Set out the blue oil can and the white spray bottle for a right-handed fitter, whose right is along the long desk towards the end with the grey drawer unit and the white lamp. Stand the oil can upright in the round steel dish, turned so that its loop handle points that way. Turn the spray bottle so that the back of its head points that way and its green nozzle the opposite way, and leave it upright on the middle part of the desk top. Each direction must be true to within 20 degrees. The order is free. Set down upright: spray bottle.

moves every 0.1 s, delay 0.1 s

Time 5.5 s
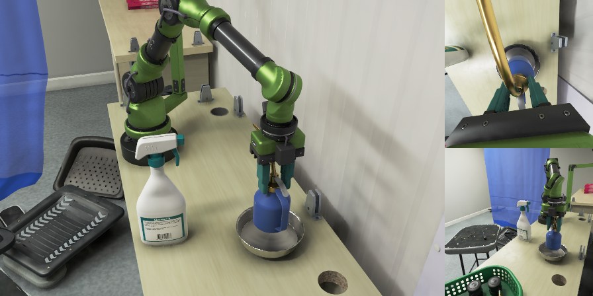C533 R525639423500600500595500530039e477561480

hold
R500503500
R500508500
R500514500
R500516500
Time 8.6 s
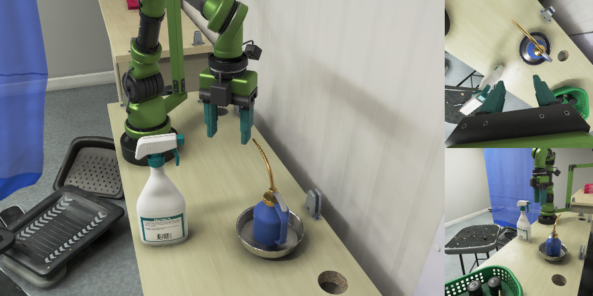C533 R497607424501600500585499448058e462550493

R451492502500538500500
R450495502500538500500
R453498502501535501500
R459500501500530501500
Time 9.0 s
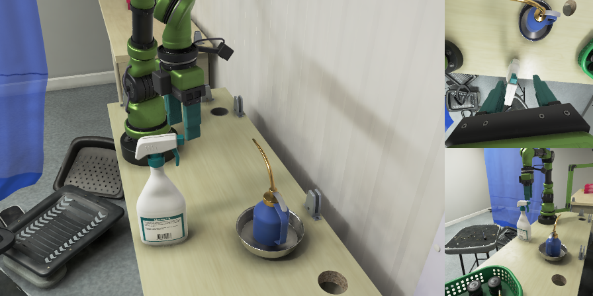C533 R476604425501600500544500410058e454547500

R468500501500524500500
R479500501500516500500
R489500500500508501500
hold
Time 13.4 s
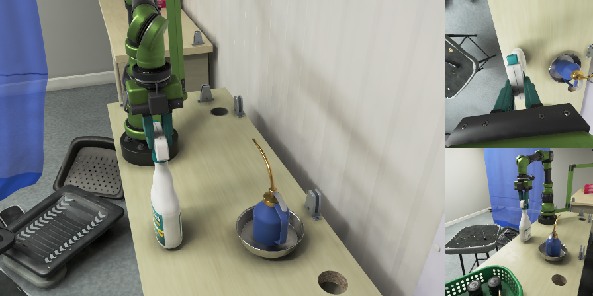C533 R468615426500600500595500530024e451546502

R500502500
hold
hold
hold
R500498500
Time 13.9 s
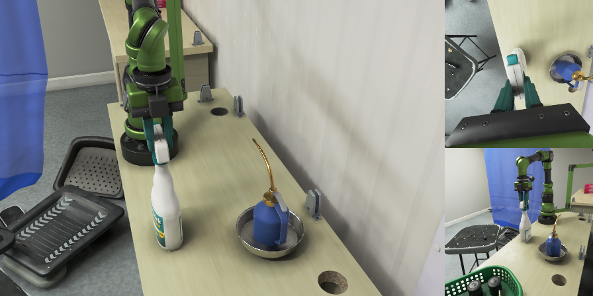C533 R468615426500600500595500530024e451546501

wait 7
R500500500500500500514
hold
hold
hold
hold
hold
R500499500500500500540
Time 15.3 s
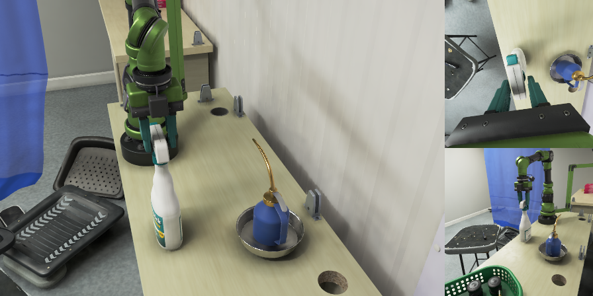C533 R468615426500600500595500530038e451546501

R500494500500500500540
R500487501500500500540
R500474501500500500528
R500463500
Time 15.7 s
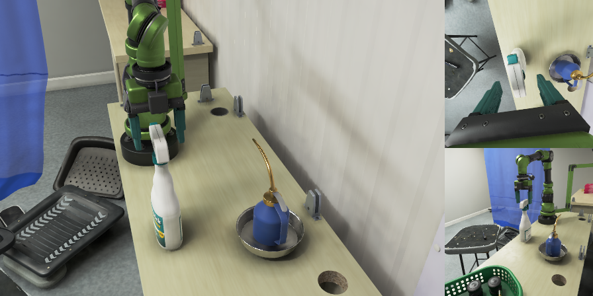C533 R468611427500600500595500530078e451546502

R500460500
R500464500
R500474500
R500485500
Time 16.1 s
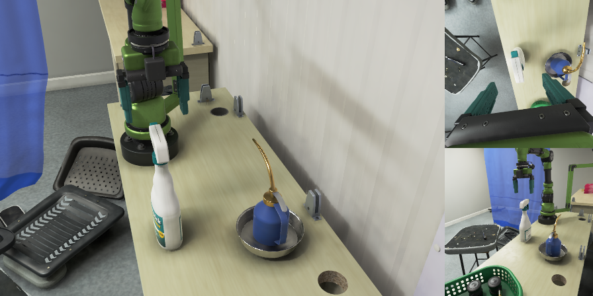C533 R468595427500600500595500530094e451546502

R500494500
hold
hold
hold
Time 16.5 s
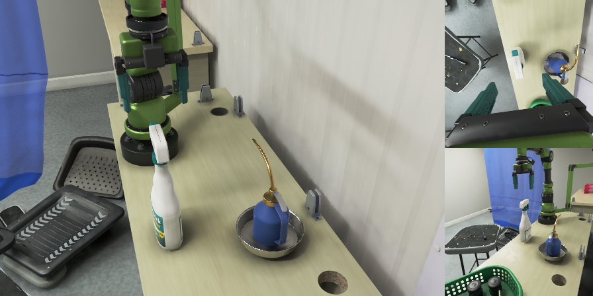C533 R468592427500600500595500530094e451546502

R500500500
hold
hold
hold
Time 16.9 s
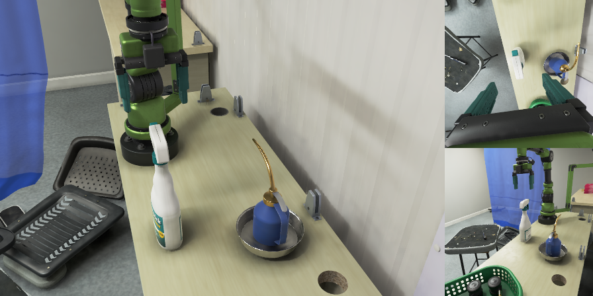C533 R468592427500600500595500530094e451546502

hold
hold
hold
hold
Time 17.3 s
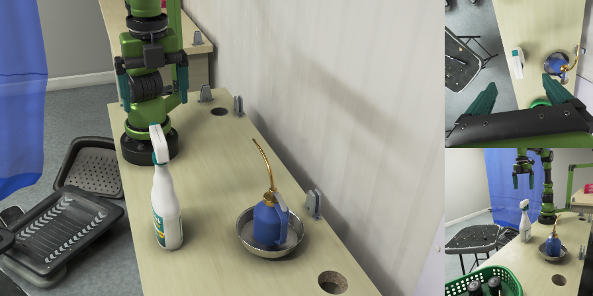C533 R468592427500600500595500530094e451546502

done
